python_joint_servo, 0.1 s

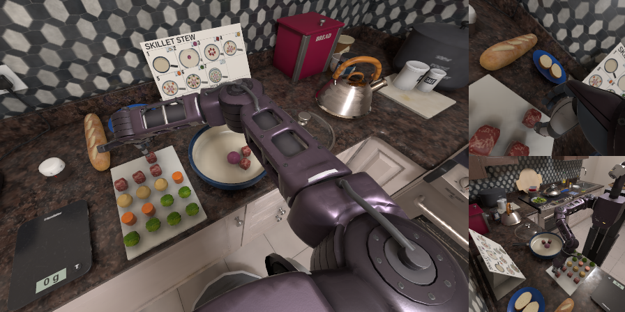R joints 86 14 -101 79 50 -68 82, 604 16 76, 0 0 -100, 100 -8 0, 32, tips 12 17 104, 20 62 105, 5 61 105, -8 34 55, -18 33 50. Torso joints 731. Base. Camera 117 -39 543, 54 -31 -79, -50 -87 0
arm.servo_j([1.500, 0.240, -1.766, 1.383, 0.881, -1.195, 1.435])
arm.gripper.move(0.032)
arm.move_thumb(0.012, 0.017, 0.104)
arm.move_index(0.020, 0.062, 0.105)
arm.move_middle(0.005, 0.061, 0.105)
arm.move_ring(-0.008, 0.034, 0.055)
arm.move_little(-0.018, 0.033, 0.050)
torso.move(0.731)
base.move(0.000, 0.000, 0.000)

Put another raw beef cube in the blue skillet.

arm.servo_j([1.479, 0.236, -1.772, 1.370, 0.863, -1.179, 1.440])
arm.gripper.move(0.041)
arm.move_thumb(0.013, 0.011, 0.104)
arm.move_index(0.020, 0.068, 0.105)
arm.move_middle(0.005, 0.067, 0.105)
